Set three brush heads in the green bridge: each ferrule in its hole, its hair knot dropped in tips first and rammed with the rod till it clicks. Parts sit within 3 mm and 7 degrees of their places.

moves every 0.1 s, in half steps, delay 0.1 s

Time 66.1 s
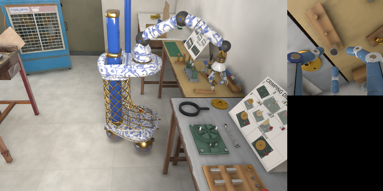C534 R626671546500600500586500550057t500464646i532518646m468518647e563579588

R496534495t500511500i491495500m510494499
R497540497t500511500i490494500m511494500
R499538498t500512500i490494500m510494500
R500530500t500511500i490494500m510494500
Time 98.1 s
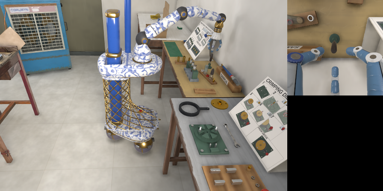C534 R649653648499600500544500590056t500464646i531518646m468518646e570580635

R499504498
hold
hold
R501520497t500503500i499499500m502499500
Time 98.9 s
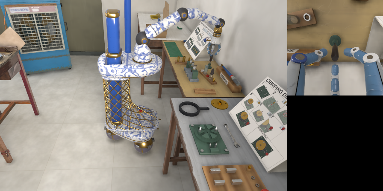C534 R649663647500600500544500590039t500474647i525514646m476514647e571582635

R499544498t500512500i490495500m510494500
R499530498t500505500i490495500m509495500
R500518500t500504500i496498500m505497500
R500510500t500501500i500499500m501499500
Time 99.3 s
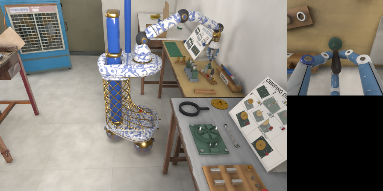C534 R649671647500600500544500590017t500485647i515509647m486508647e572585635

Rt500512494i489493493m513493492
R500500500t500520488i477486484m523487483
Rt500522487i473484481m527485480
Rt500522486i472484479m527484479
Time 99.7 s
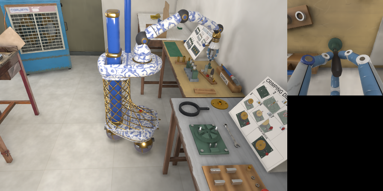C534 R649672647500600500544500590013t500487646i514508646m488507646e573585635

Rt500524485i470482476m529483477
R500498500m529483476
R500490500i470482476
R500478500
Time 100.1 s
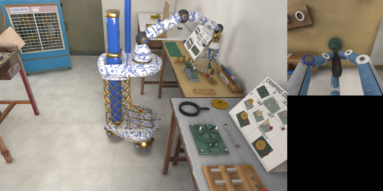C534 R649672647500600500544500590012t500488645i514508646m488507645e573585635

R500462500
R497448497
R483446490
R466452482
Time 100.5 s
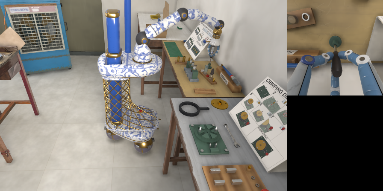C534 R649663647500600500544500590012t500488645i514508645m488507645e571582635

R444454469
R427458459501500502500e437422485
R416462455
R415464453502498504500
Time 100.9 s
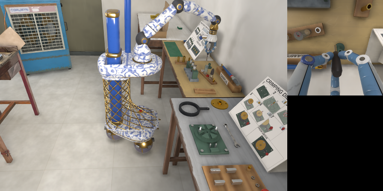C534 R635654639500600501544499590012t500488645i514508645m488507645e560568632

R415466451
R413468452
R413470452502498504500
R415470453
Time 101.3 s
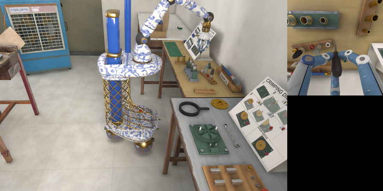C534 R616647629500600502543498590012t500488645i514508645m488507645e544554626

R424474458
R436478466
R460490478
R479500487
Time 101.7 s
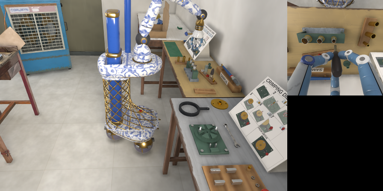C534 R601641621499600502542498591012t500488645i514508645m488507645e529546622

R494504496
hold
R500500500501500502500
hold
